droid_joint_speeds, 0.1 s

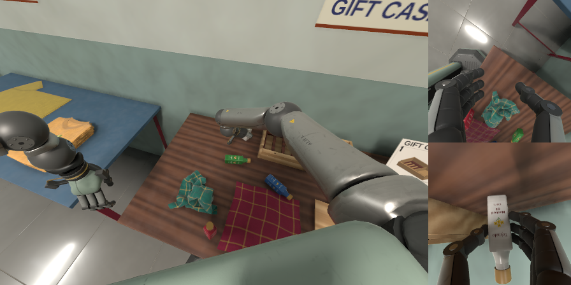R joints 79 11 -124 48 -66 -34 106, 719 -338 867, 41 -65 -64, 85 53 2, 32, tips 0 -26 144, 23 24 146, 0 24 146, -23 23 146. L joints 123 58 -132 128 -70 5 -26, 410 302 1014, -1 0 -100, 100 -1 -1, 56, tips 0 38 145, 23 -36 146, 0 -36 146, -23 -36 146. Torso joints 812. Base. Head -12 50. Camera 131 -15 1535, 63 -14 -77, -21 -98 0

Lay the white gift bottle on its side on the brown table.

[0.22, 0.28, 0.19, 0.39, -0.02, 0.14, 0.07, 0.87, 0.000, 0.000, 0.000, 0.000, 0.000, 0.000, 0.000, 0.000, 0.000, 0.000, 0.000, 0.000, 0.00, 0.00, 0.00, 0.01, 0.00, 0.00, 0.01, 0.56, 0.000, 0.000, 0.000, 0.000, 0.000, 0.000, 0.000, 0.000, 0.000, 0.000, 0.000, 0.000, 0.001, 0.000, 0.000, 0.00, 0.00, 0.00]
